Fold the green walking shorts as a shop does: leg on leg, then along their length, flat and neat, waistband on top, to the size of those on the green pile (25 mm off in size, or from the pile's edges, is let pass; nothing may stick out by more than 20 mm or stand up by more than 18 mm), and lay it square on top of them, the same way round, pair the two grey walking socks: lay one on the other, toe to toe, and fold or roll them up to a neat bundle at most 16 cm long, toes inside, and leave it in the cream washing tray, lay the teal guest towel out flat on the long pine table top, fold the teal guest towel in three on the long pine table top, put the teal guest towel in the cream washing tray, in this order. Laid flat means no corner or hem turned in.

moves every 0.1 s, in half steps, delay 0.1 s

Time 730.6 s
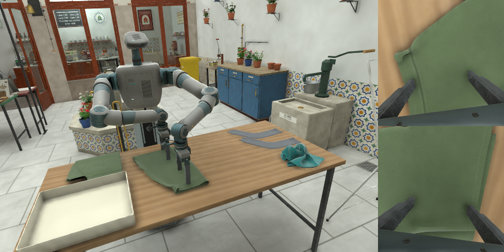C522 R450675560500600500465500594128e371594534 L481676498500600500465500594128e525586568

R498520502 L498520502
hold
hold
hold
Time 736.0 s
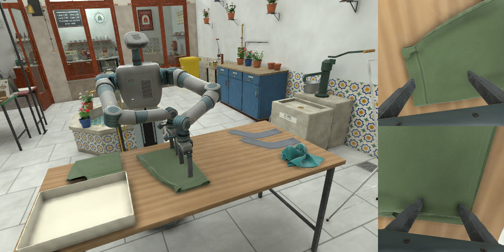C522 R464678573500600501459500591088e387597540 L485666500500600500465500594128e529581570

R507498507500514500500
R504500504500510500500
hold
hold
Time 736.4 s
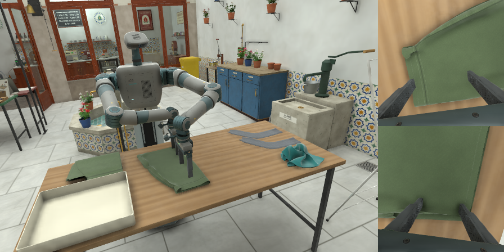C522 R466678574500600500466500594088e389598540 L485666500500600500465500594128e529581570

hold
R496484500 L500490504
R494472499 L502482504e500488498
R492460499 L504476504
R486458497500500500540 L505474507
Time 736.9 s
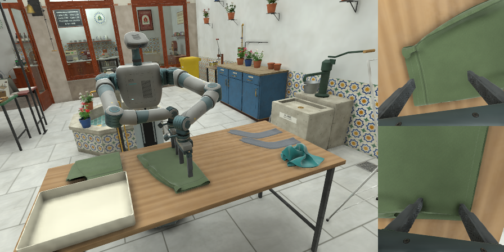C522 R466676573500600500467500594088e389597540 L485665500500600500465500594128e530580571

R466452479 L507472515
R439446458 L508470523
R421442445 L509466529
R409440438500498500500 L511466533
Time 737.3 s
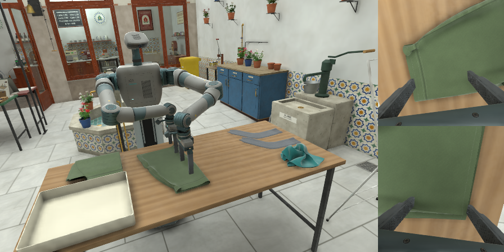C522 R462669571500600500467500594128e384592537 L486661502500600500465500594128e532577572

R407438438 L511466535
R407438436 L513466537
R407440436 L511466537
R409442434 L509468539
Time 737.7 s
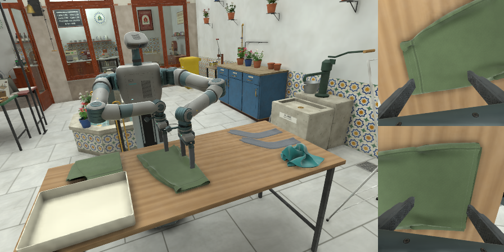C522 R449661562501600500466500594128e368585531 L488657506500600500465500594128e537575576

R426458431 L501474556
R444472427 L491484580e537488535
R461486424e448480495 L485490599
R467492421 L483494607
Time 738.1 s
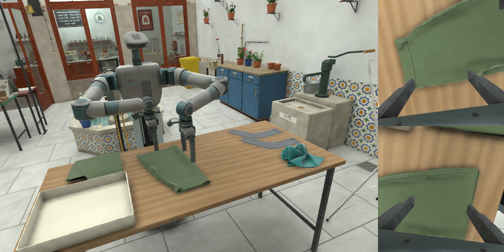C522 R435652550501600500466500594128e353580528 L489652514500600499465501594128e542572580

R471494419 L480492609
R469496419 L478494609
R469496419 L478496609
R471494423 L481496603
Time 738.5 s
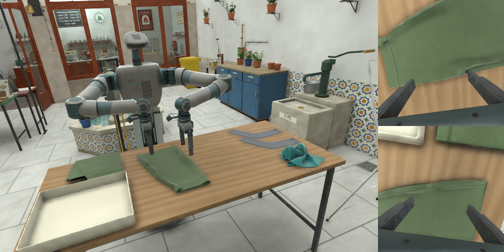C522 R431652537500600501466500594128e346577528 L486652531500600499465501594128e549571588

R479496444 L485496577
hold
R493498489
hold
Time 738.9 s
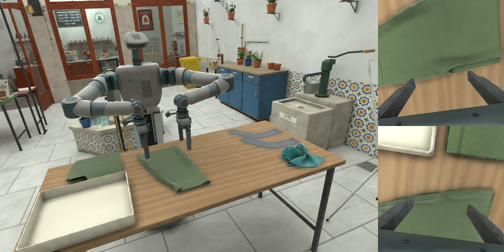C522 R427651527500600501466500594128e342576528 L484651544500600499465501594128e553571593

hold
hold
R512532503500498500460 L490532501500500500460
R526566504500498500460 L482566500500500500460
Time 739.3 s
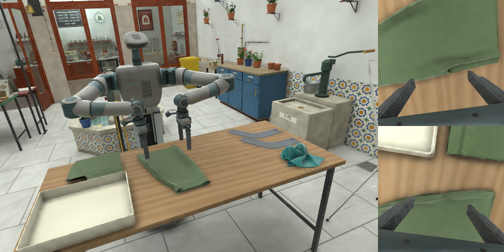C522 R427651526500600500466500594128e342576528 L484651545500600500465500594128e553572593

R537596507500498500477 L476596500500500500460
R540602506 L478602496500500500486e476554478
R532586507 L480586496
R520566506 L486564499
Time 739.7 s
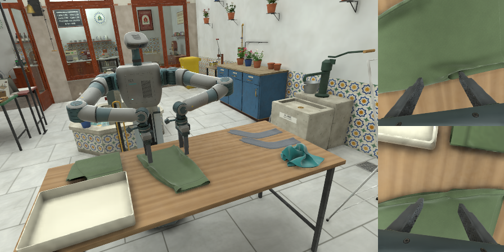C522 R432663527500600501465499594084e348584529 L481663544500600500465500594084e550578590

R511546507 L488546501
R508538505 L490536501
R506526505 L494526501
hold
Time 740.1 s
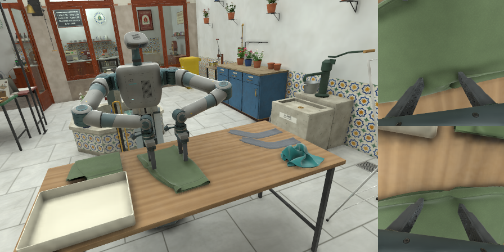C522 R435673527500600500465500594084e351590530 L479673544500600500465500594084e548583589

hold
hold
hold
hold
hold
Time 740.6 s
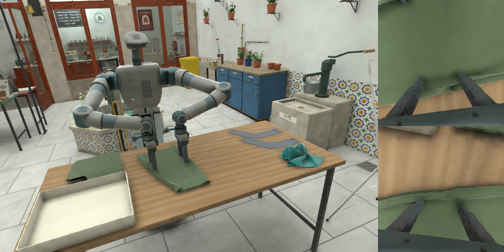C522 R435675528500600500465500594084e352591530 L479675544500600500465500594084e548585589

R498508502 L498508500
R498518502 L498518502
R498524502 L498524502
R498522502 L498522502
R498516500
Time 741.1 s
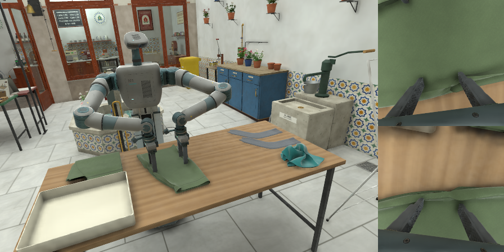C522 R435677528500600500465500594084e352592531 L479677544500600501465499594084e547586589

hold
R498504500
L500510498496500498500
hold
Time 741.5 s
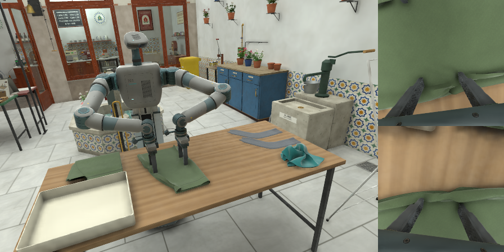C522 R435679528500600500465500594084e352593531 L479679544499600501465499594084e547587588

hold
hold
R498502500500502500493 L500500500498500500493
hold
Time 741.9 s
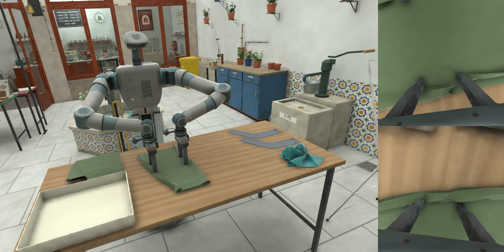C522 R435679528500600500465500594082e352593531 L479679544500600501465499594083e547587588

hold
hold
R498502502500500500494 L498500500500500500494
hold
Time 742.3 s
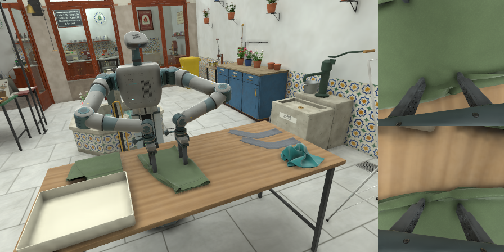C522 R435679528500600500465500594077e352593531 L479679544500600500465500594077e547587589

hold
hold
R496502502500500500494 L500500500498500498494
hold
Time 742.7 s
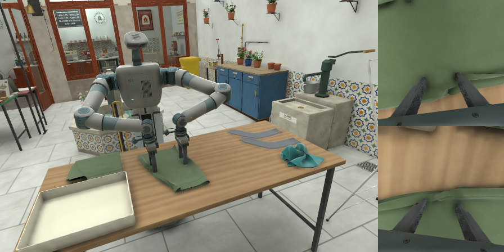C522 R435679528500600500465500594066e352593531 L479679544500600501465499594066e547587589

hold
hold
R498502502502500500493 L498502500500500500493
hold
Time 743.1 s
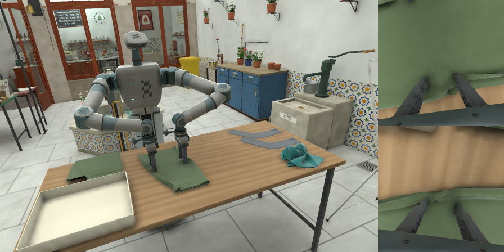C522 R435679527500600500465501594066e352593531 L479679544500600500465500594066e547587588

hold
hold
R498502504500500500494 L498500500498500500494
hold
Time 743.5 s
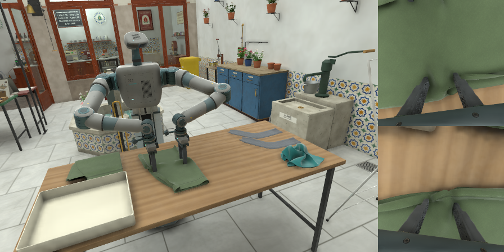C522 R435679527500600500465500594059e352593531 L479679544500600501465499594059e547587588

hold
hold
R496502502500500500494 L500502502500500500494
hold
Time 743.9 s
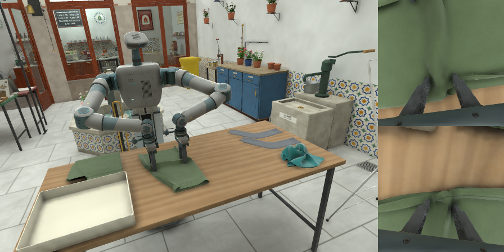C522 R435679528501600500465500594048e352593531 L479679544500600500465500594048e547587589

hold
hold
R498502502502500502493 L498502502498500498493
hold
hold
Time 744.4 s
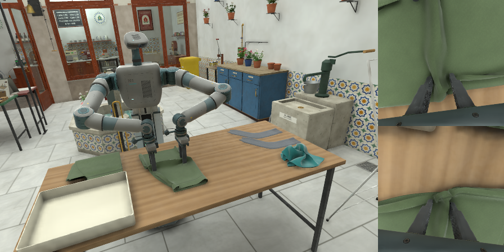C522 R435679527501600500465501594041e352593531 L479679544500600500465500594041e547587589

R498504502500500500500 L500502500500500500500
hold
R498502504500500500494 L498502500500500500494
hold
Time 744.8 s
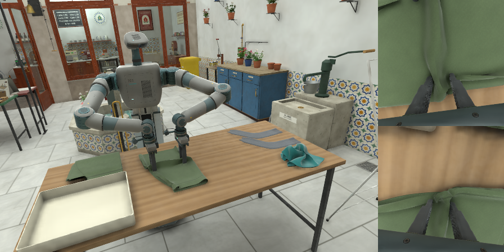C522 R435679527500600500465500594041e352593531 L479679544500600500465500594041e547587589

hold
R496504502
R496504502500500500494 L500502502500500500493
hold
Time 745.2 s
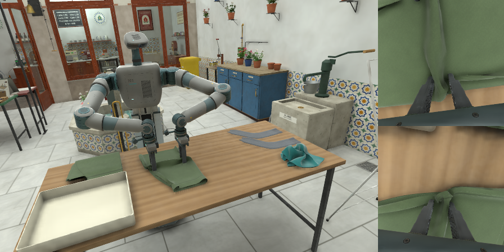C522 R435679528500600500465500594035e352593531 L479679544500600500465500594036e547587588

R496504502500500500493 L500502502500500500494
hold
hold
hold
R498504504502500500494 L498502502498500500493
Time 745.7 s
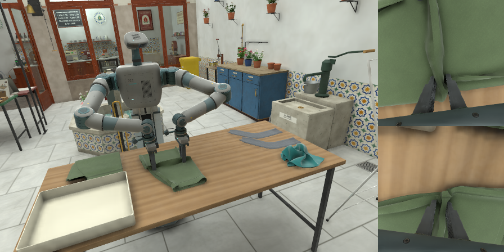C522 R435679527500600500465501594024e352593531 L479679544500600500465500594024e547587589

hold
R498504502500500500493 L500504502500500500492
R498504502500500500500
hold
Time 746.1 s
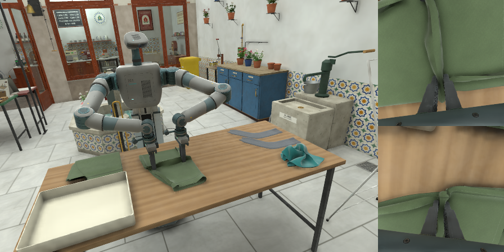C522 R435679528500600500465500594013e352593531 L479679544500600500465500594014e547587589

R496504502500500500494 L500504502500500498493
hold
R496504500500500500494 L500506500500500498495
R498504500500500500494 L500506500500500500495
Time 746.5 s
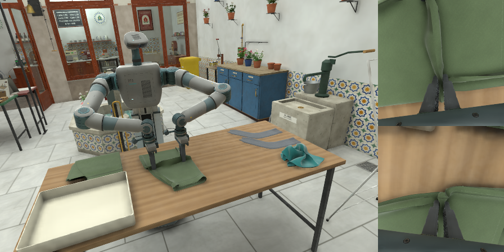C522 R435679528500600500465500594011e352594531 L479679544500600500465500594011e547587588

R498504500500500500495 L500506500500500500495
R498504500500500500495
R498504500500500500495
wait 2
R498498500 L502500500
R498492500 L502494500
R498486500 L502488500
R498482500 L500484502
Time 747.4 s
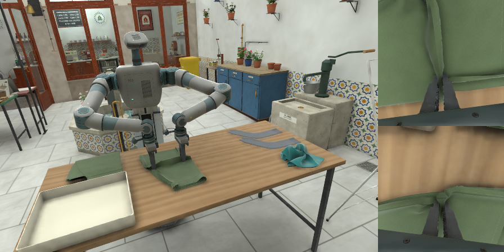C522 R435679528501600500465500594010e352593531 L479678544500600500465500594009e547587588

R498478502 L500480502
R498476502 L498478502
R498468502 L498470502
R498460502 L498460502
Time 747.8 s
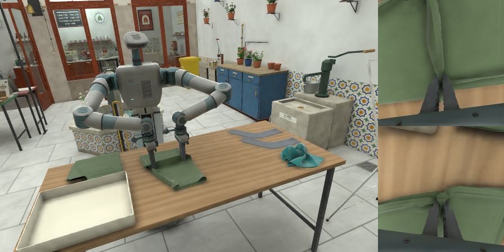C522 R435676528500600500465500594010e352592530 L479676544500600500465500594009e548585589

R498452502 L498452502e502472496
R496450502 L498446502e502470496
R498448502 L498446502e502468496
R498446502 L498446504
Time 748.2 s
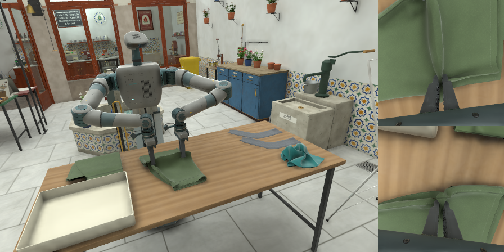C522 R435669528501600500465500594010e351588530 L479669544500600500465500594009e548582589

R498446502 L500446502
R498450502 L498450502
R498464502 L498462502
R498478502
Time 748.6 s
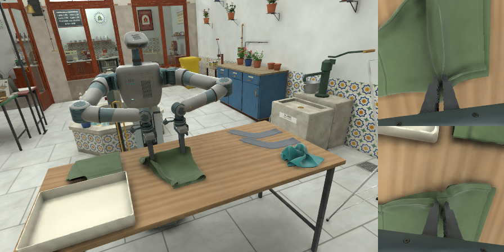C522 R435661528501600500465500594010e350583529 L479661544500600500465500594009e549577589

hold
hold
hold
hold
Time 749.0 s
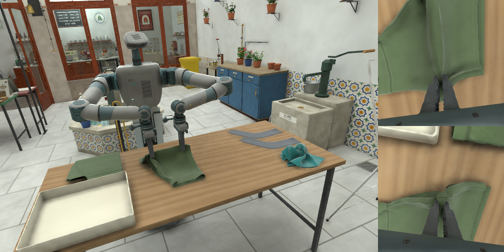C522 R435659528500600500465500594010e350582529 L479659544500600500465500594009e549576589

R498474500 L498474500
R498450498 L498448498
R498428496 L500428496
R498422496 L500420498
R498420496 L500420496
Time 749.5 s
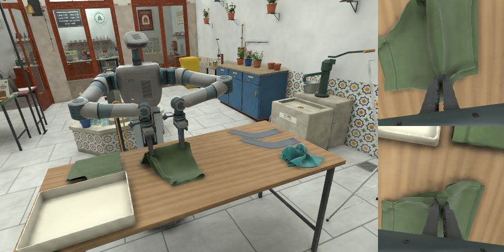C522 R435653527501600500465500594010e350578528 L479653543500600500465500594009e550573589

R500420496500500502500 L500418496e500456496
R500420496e506468499 L500420496e498454498
R500420496e508448497 L500420496
R501422494 L501422494
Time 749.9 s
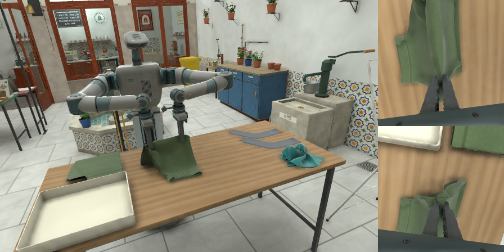C522 R436641526500600500465500594010e351571528 L480641542500600500465500594009e550566589

R501424490 L501424490
R503426488 L503426490
R503428488 L503428488
R503428486 L503428486
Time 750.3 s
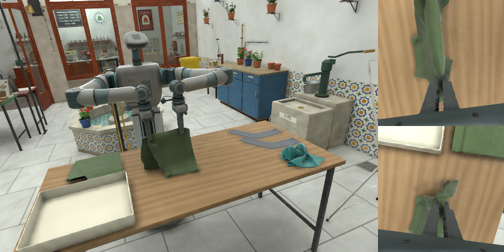C522 R436629525500600500465500594010e351563528 L480629541500600500465500594009e550560589

R503428488 L503428488
R503428486 L503428486
R501428488 L503426488e490462495
R503428486 L503428488e488458495
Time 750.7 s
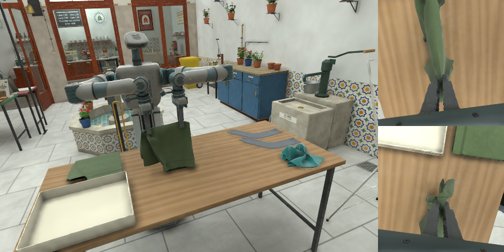C522 R437618522500600500465500594010e353557528 L481618538500600500465500594009e549555589

R501432488 L503430488e488462495
R501450492 L501450492
L500470496
R498488500
